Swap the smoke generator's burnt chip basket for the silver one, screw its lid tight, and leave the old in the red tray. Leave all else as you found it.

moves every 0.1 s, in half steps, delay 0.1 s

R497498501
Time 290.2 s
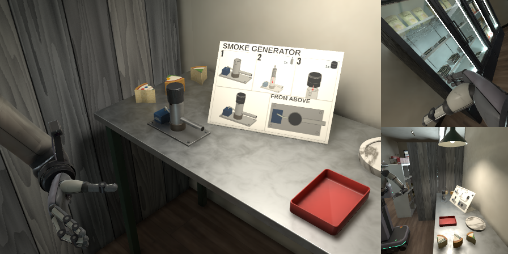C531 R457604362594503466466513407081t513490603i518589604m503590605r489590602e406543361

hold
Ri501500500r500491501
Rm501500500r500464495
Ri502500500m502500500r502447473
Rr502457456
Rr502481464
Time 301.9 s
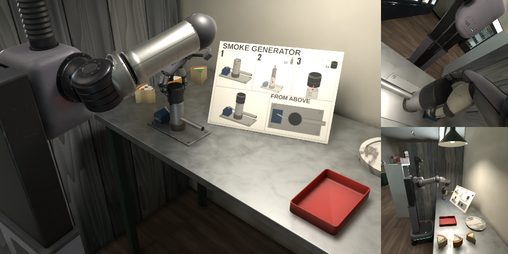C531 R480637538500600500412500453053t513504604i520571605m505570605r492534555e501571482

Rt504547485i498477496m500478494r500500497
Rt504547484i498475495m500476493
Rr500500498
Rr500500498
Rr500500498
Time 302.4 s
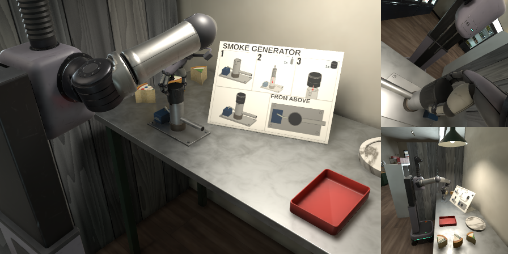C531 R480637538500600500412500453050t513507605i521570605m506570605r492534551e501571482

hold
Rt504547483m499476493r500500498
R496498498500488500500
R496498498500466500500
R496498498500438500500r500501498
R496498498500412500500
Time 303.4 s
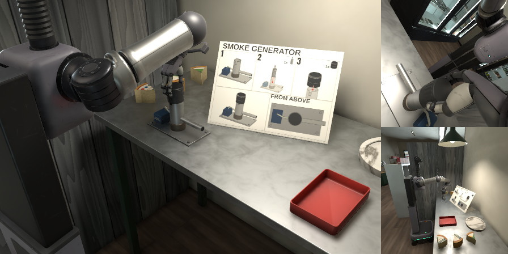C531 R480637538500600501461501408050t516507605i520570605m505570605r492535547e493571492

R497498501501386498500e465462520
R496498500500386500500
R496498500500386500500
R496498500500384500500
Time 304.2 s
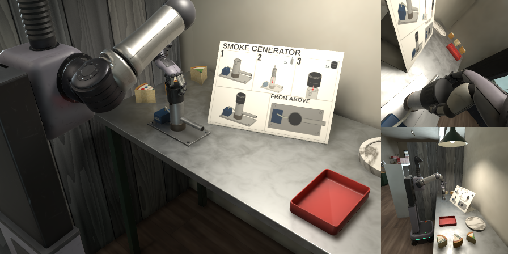C531 R480637537500600500581500441050t511508604i521570605m506571605r492536547e489560490

R496498500499386502500
R496498500499386502500
R496498500499386502500
R496498500502386501500t505546484m499475493
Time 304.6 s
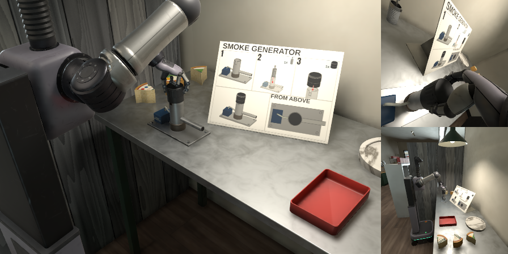C531 R480637538500600500600500504050t511508604i521570605m505571605r492536547e494555481

R494498499500384500500
R494498499500384500500
R494498499500394500500
R496498500500408500500
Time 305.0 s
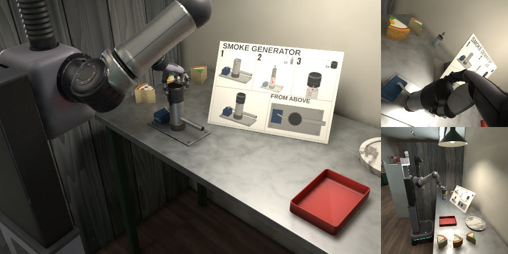C531 R480637538500600500576500565050t510508604i521570605m505571605r492536547e501554467

R496498500500434500500
R496498500500462500500
Rt507546484m500475492
hold
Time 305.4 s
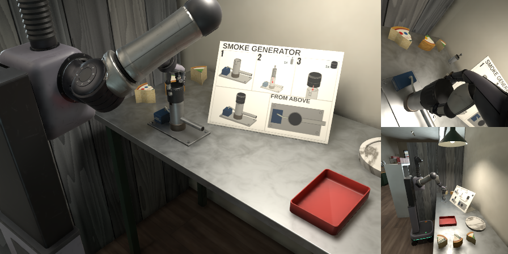C531 R480637538500600500547500588050t510508604i521570605m505571605r492536547e503555460

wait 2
Rt503525496i498487499m500487498
Rt499500500i500499500m500499500
Rt500499500i500501500m500501500
Rt500498500i500502500m500502500
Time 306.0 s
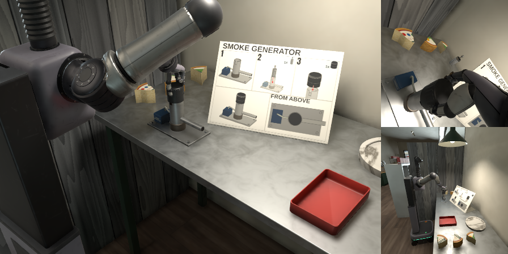C531 R480637538500600500546500589054t510505604i520572605m505573606r492536547e503555460

Rt501497500i500503500m500503500
Rt501491499i500508500m500507500r500499502
R498500499t502492500i500510500m500511500r500499504
Rt501496500i500505500m500506500r500498505
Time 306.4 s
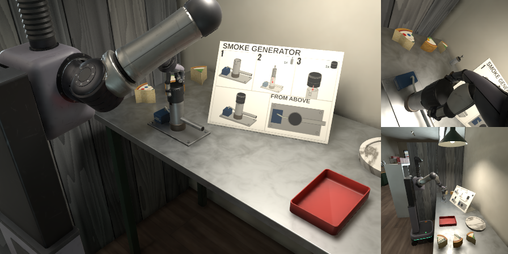C531 R480637538500600500547500589069t511498604i521580606m505580606r492535548e503555460

R498500499500514500500t501501500i499498499m500500499r500499505e501504507
R498500499500538500500t501503500m500495499r500500505
R497498501500572500500i500498500
R499498502500602500500r500500502
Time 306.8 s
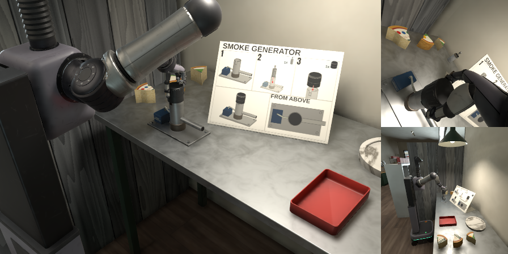C531 R480637537499600500562501578066t512500604i520578605m505579605r492534555e502555464

R498498504500622500500
R497500501498630499500
R496500500498632499500
R496498498499634497500
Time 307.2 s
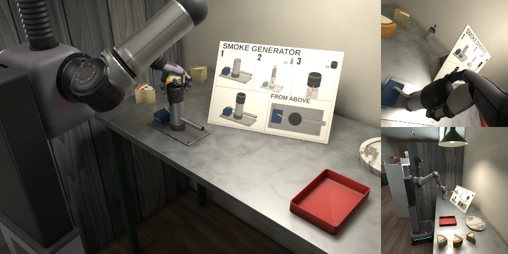C531 R480637538499600500599501517065t513500604i520578605m505578605r492534555e494555480

R496498498499634497500
R496498498499634497500e475538559
R496498500500634500500
R497498501500634500500
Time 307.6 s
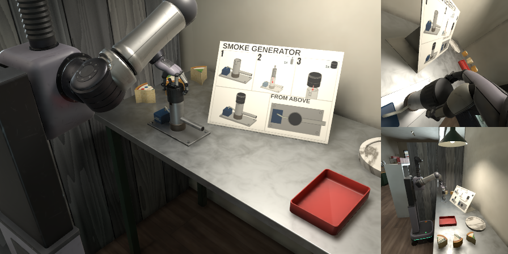C531 R480637537499600501582501442065t513500604i520578605m505578605r492534555e489560490

R498500499500634500500
R498500499500634500500
R498498499498634499500
R498498499498634499500
